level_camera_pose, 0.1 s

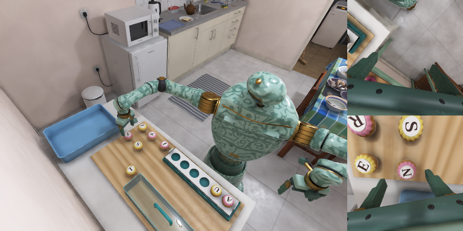R -236 850 686, 0 100 -1, -44 -1 -90, 81. L 550 746 276, 0 100 0, 98 0 -22, 110. Base. Camera 1770, 4 72 69, 100 -5 0
R441713421500600499456499410081 L637687319500600500598500478110 B500500500

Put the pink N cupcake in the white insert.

R440713422499600499453499412081
